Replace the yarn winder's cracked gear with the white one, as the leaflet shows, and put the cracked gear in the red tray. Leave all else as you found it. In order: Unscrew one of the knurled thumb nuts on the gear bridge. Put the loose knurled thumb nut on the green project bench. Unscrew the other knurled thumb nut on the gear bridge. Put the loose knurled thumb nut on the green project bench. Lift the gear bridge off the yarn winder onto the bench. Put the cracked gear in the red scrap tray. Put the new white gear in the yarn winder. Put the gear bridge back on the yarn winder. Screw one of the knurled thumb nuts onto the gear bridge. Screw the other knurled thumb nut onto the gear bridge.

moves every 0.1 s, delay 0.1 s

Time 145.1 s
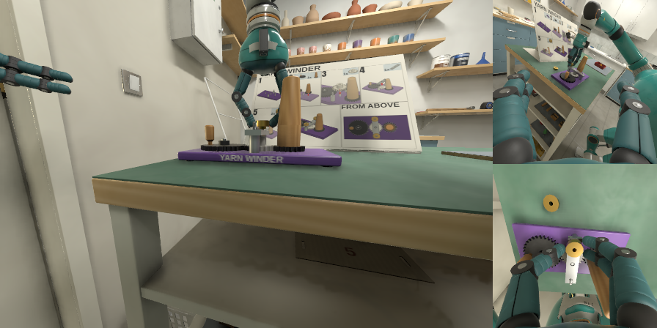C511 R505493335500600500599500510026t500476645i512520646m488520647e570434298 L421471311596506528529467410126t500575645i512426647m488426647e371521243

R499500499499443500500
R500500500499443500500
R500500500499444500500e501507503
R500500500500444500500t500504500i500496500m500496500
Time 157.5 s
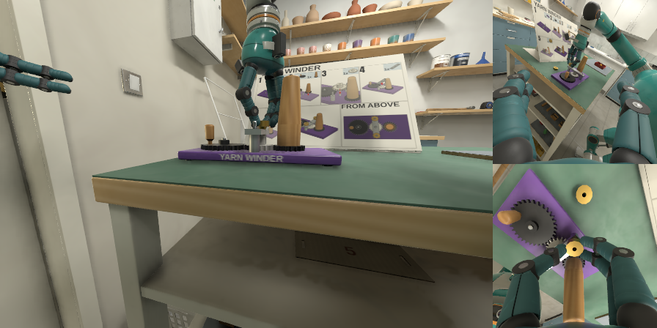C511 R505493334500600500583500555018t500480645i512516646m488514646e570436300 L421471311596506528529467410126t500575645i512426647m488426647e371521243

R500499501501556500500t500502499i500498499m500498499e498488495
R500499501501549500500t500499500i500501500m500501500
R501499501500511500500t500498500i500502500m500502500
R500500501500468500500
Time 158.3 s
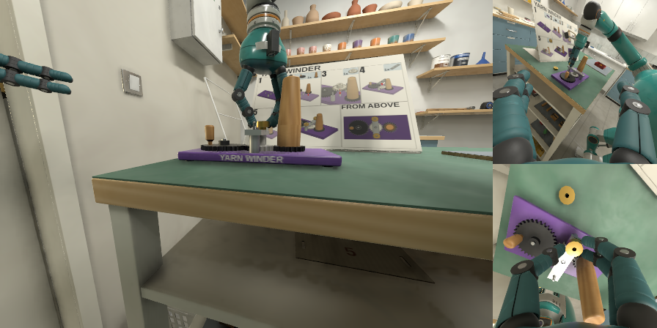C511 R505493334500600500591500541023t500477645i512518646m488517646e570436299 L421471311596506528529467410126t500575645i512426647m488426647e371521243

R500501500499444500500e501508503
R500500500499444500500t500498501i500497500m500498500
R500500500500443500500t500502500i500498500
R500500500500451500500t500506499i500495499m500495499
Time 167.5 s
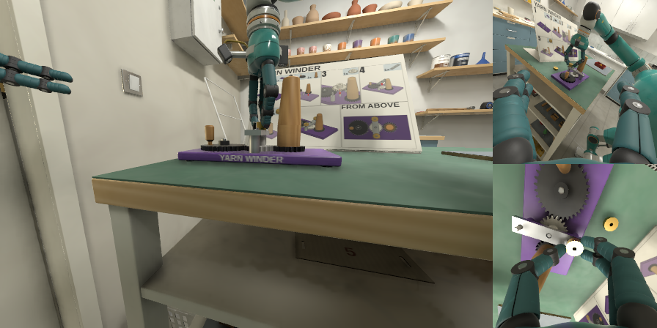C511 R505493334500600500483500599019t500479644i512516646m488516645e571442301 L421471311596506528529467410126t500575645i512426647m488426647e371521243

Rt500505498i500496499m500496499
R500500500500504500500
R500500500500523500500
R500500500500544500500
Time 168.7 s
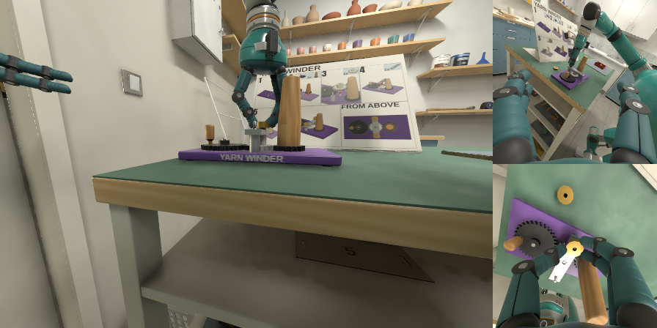C511 R505493334500600500599500517019t500479644i512515646m488515646e570435299 L421471311596506528529467410126t500575645i512426647m488426647e371521243

R501500501500510500500t500498500i500502500m500502500e500496498
R500500500499468500500
R499500500499448500500
R500500500499443500500
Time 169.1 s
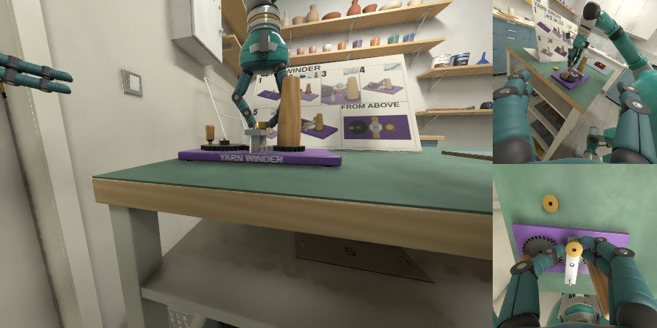C511 R505493335500600500600500500023t500477645i512517646m488517646e570434298 L421471311596506528529467410126t500575645i512426647m488426647e371521243

R500500500500443500500t500502500i500503500m500503500
R500501499500444500500e501507503
R500500499499444500500m500502500
R500500500499444499500t500499500i500496500m500496500
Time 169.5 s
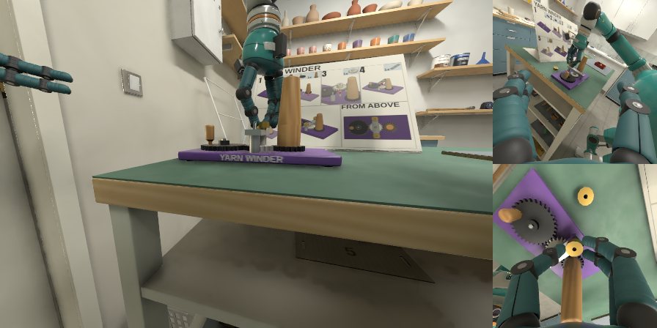C511 R505493334500600500567500574024t500478645i512519646m488519646e571438300 L421471311596506528529467410126t500575645i512426647m488426647e371521243

R500500501499443500500
R500500500499451500500e501507502
R500500500500490500500t500503500i500500499m500500499
R500500500501532500500t500508499i500497499m500497499
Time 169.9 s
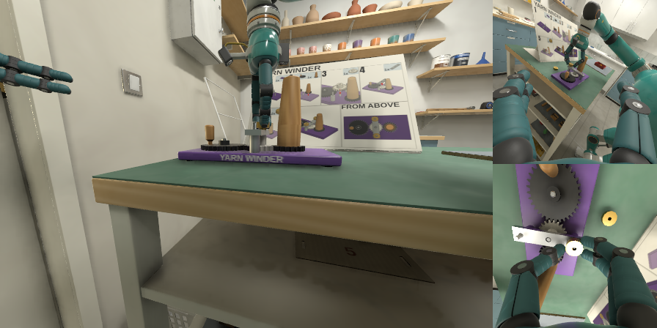C511 R505493335500600500494500600022t500477645i512517646m488516646e571442301 L421471311596507528529467410126t500575645i512426647m488426647e371521243

R500500500501552500500t500509497i500495498m500496498e500489496
R500500500501556500500m500495498
R500500500501557500500t500509497i500494498m500494498
R500499501501557500500t500510497i500493498m500494498
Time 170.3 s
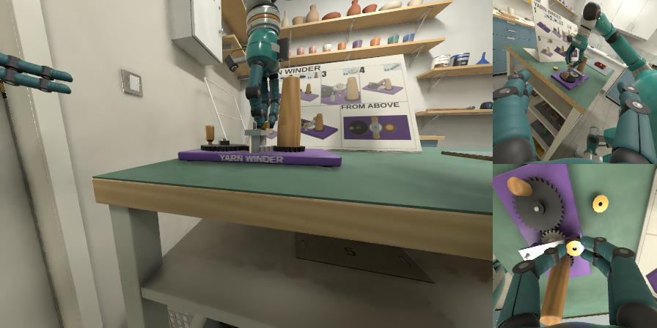C511 R505493334500600500553500585019t500480645i512516646m488516645e570439300 L421471311596506528529467410126t500575645i512426647m488426647e371521243

R500499501501556500500e499491496
R500500501501556501500t500508498i500495499m500496499
R501500501501557501500t500502499i500498499m500499499e500489495
R501500501500550500500t500499500i500501500m500501500
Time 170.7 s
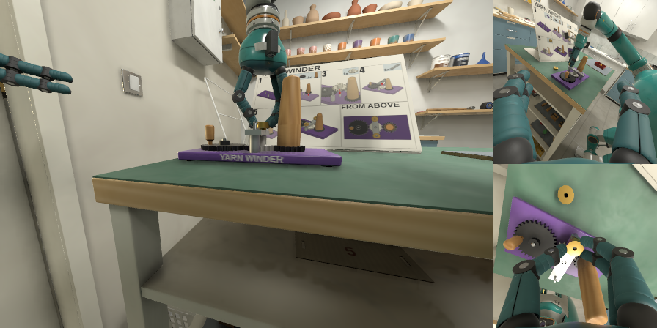C511 R505493334500600500598500518018t500480645i512516646m488515645e570435299 L421471311596506528529467410126t500575645i512426647m488426647e371521243

R501500501500511500500t500498500i500502500m500502500
R500500501500468500500m500501500
R500500500499448500500
R500500500499444499500e501508503
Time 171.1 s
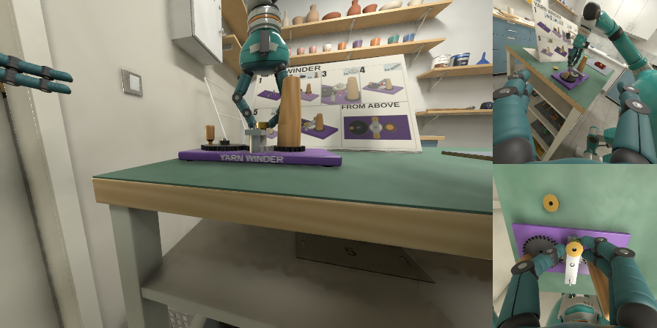C511 R505493335500600500600500500023t500477645i512517646m488517646e570435299 L421471311596506528529467410126t500575645i512426647m488426647e371521243

R500500500499443500500
R500500500500444500500t500501499
R500500500500444500500e501508503
R500500500499443500500t500499500i500497500m500498501
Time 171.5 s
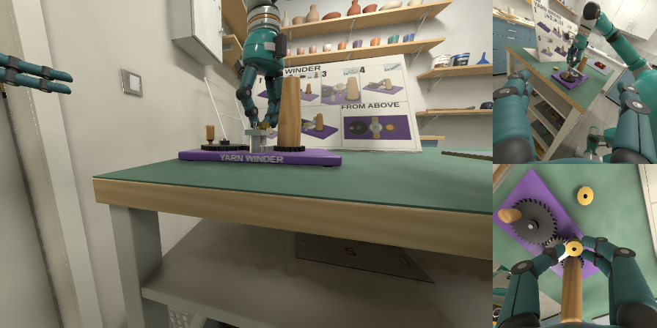C511 R505493335500600500567500574023t500477645i512518646m488517646e571439300 L421471311596506528529467410126t500575645i512426647m488426647e371521243

R500500500499443500500t500502500i500499500m500500501
R500501500499451500500t500506499i500496499m500497499e500505502
R500500500500491500500t500511497i500493498m500494498
R500500500501533500500m500494498
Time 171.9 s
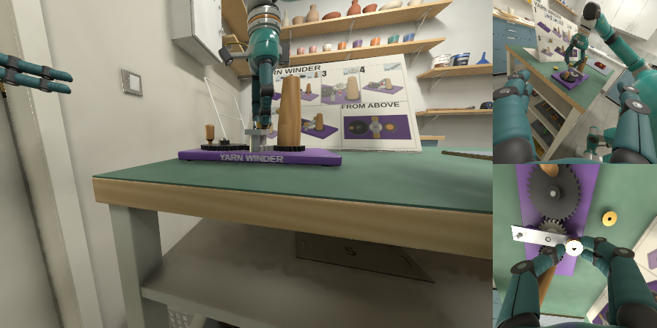C511 R505493335500600500493500600021t500478645i512516646m488516646e571442301 L421471311596506528529467410126t500575645i512426647m488426647e371521243

R500500500501552500500t500509497i500493498m500494498
R500500500500556500500t500509497i500493498
R500500500500557500500e498489496
R500500500501556500500
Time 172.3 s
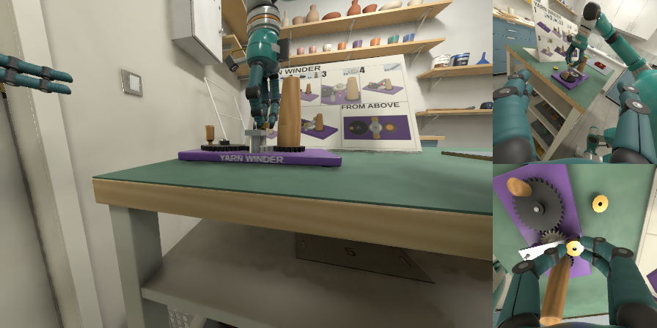C511 R505493334500600500553500585018t500480645i512515646m488515646e571440301 L421471311596506528529467410126t500575645i512426647m488426647e371521243

R500499500501557500500
R500500501501556500500t500507498i500495498m500496499
R500500501501556500500t500502499i500498499m500498499e498490496
R500500501501549500500t500499500i500501500m500501500
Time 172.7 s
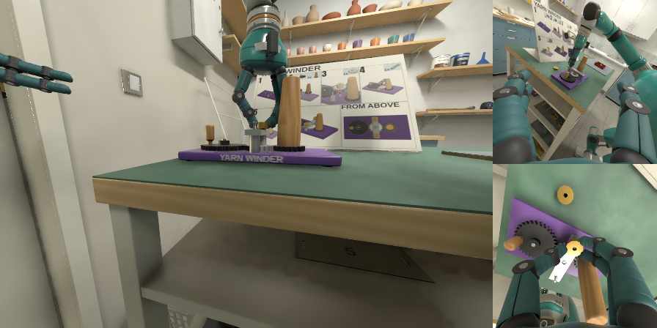C511 R505493334500600500600500507018t500480645i512515646m488515646e570434299 L421471311596506528529467410126t500575645i512426647m488426647e371521243

R501500501500510500500t500498500i500502500m500502500
R500500500499468500500
R500500500499448500500e503507502
R500500500500444500500
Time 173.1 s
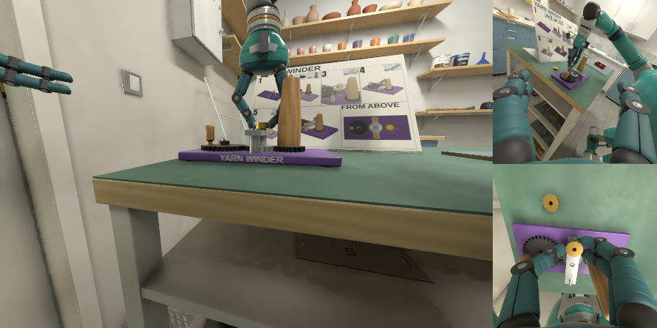C511 R505493335500600500600500500022t500478645i512517646m488517646e570435299 L421471311596506528529467410126t500575645i512426647m488426647e371521243

R500500500499443500500
R500500500499443500500
R500500500499443500500
R500500500500443500500t500502501i500498501m500498501e501506502
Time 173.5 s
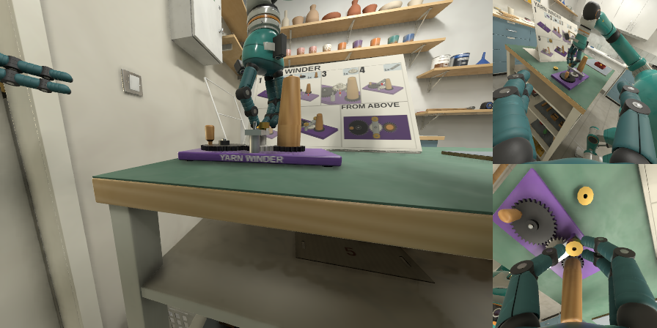C511 R505493335500600500567500574023t500477645i512517646m488517646e571439300 L421471311596506528529467410126t500575645i512426647m488426647e371521243

R500500500500444500500t500499501i500501501m500501501
R500500500500448500500t500502500i500498500m500499500
R500501500499467499500t500508498i500493498m500494499
R500501500499488499500t500512496i500490497m500491497
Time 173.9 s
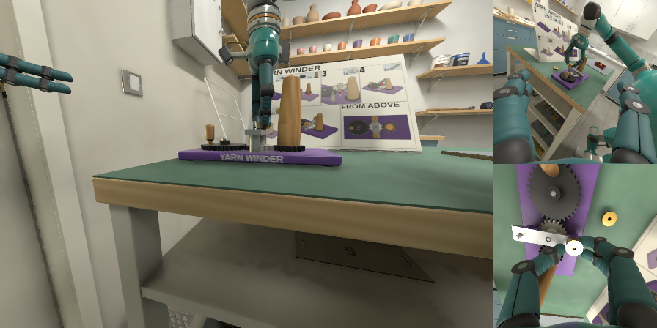C511 R505493335500600500491500600023t500477646i512517647m488517647e571442302 L421471311596506528529467410126t500575645i512426647m488426647e371521243

R500500500500498500500
Rt500509497m500494498
Rt500507498i500494498m500496499
R500500500500504500500
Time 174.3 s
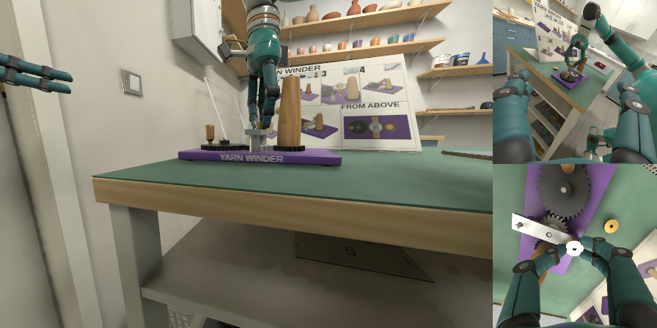C511 R505493335500600500481500598018t500480645i512515647m488515646e571443302 L421471311596506528529467410126t500575645i512426647m488426647e371521243

R500500500500523500500
R500500500501544500500e499491497
R500500500501554500500
R500500500501557500500
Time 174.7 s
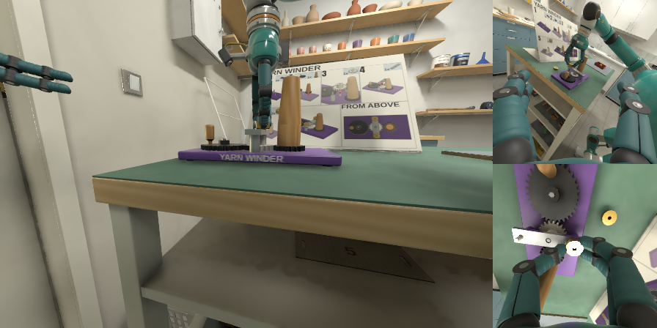C511 R505493335500600500514500599019t500479645i512515647m488515646e571441301 L421471311596506528529467410126t500575645i512426647m488426647e371521243

R500500500500557500500t500509497i500493498m500494498
R500500500501557500500t500510497m500493498e499489496
R500500500501557500500t500511496i500492497m500492497
R500500500501556501500t500508497i500494498m500494498
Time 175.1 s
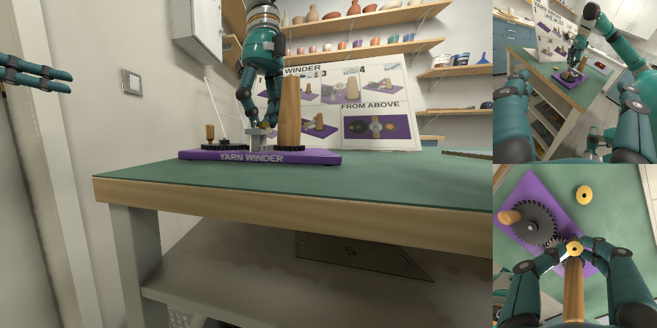C511 R505493334501600500588499547018t500480645i512515647m488515646e570436299 L421471311596506528529467410126t500575645i512426647m488426647e371521243

R501500501501556501500t500503499i500498499m500498499e499490496
R501500501501549500500t500499500i500501500m500501500
R500499500500510500500t500498500i500502500m500502500
R500500500499468500500t500497500i500504500m500503500
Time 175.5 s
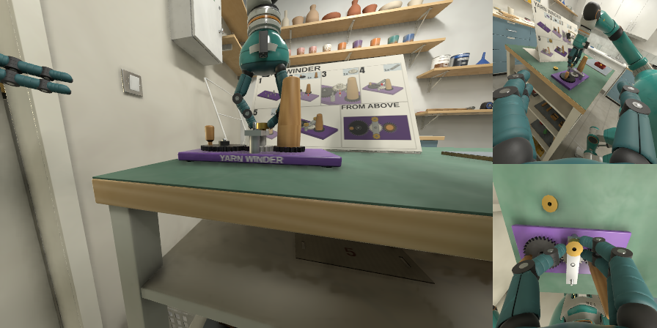C511 R505493335500600500597500478021t500478645i512515647m488516647e570434298 L421471311596506528529467410126t500575645i512426647m488426647e371521243

R500500500499448500500
R500500500500444500500e502508503
R499500500500443500500t500501500i500503500m500503500
R500500500499443499500t500502500i500503500
